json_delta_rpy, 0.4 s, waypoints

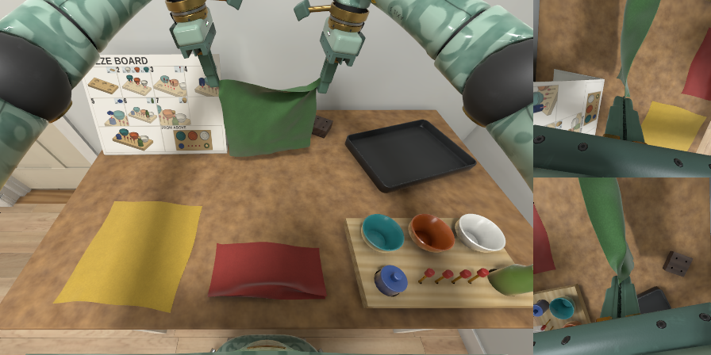R 633 -130 276, -1 13 -99, 100 1 -1, 2. L 630 120 293, 0 -14 -99, -100 0 0, 2. Base. Head 0 52. Camera 151 0 543, 62 0 -78, 0 -100 0

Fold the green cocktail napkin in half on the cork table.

{"right": {"position": {"x": 3.7, "y": 0.0, "z": 3.3}, "rotation": {"roll": -0.1, "pitch": 0.1, "yaw": -0.4}, "grip": 0.03}, "left": {"position": {"x": 4.7, "y": 0.0, "z": 2.3}, "rotation": {"roll": -0.3, "pitch": 0.0, "yaw": 0.0}, "grip": 0.03}, "base": {"forward": 0.2, "left": 0.0, "turn_left": 0.0}}
